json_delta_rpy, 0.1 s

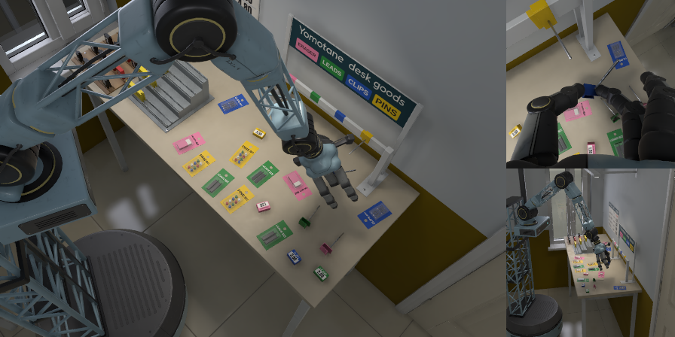R 799 -146 1005, 51 -5 -86, -20 -98 -6, 19, tips 0 -22 175, 30 95 176, 0 19 178, -30 95 176. Base. Camera 303 -620 2087, 23 45 -86, 92 -39 4

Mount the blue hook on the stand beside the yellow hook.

{"arm": {"position": {"x": 2.3, "y": 12.7, "z": 7.0}, "rotation": {"roll": 2.7, "pitch": -3.4, "yaw": -5.1}, "grip": 0.02}}
